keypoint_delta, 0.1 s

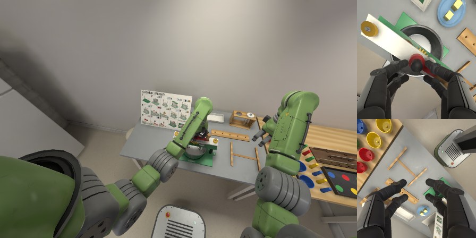R 428 533 324, -1 100 0, -85 0 -52, 39, tips 18 -28 147, 18 27 147, -18 27 147, -18 -27 147. L 115 626 405, 0 100 0, 92 0 38, 34, tips 18 25 147, 18 -25 147, -18 -24 147, -18 24 146. Base. Camera 836, 0 75 66, 100 0 0

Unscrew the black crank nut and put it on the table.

R500500500504500502497500498t500500500i500501500m500501500r500499500 L495501494509500477492500523i500500500m500500500r500500500 B500500500
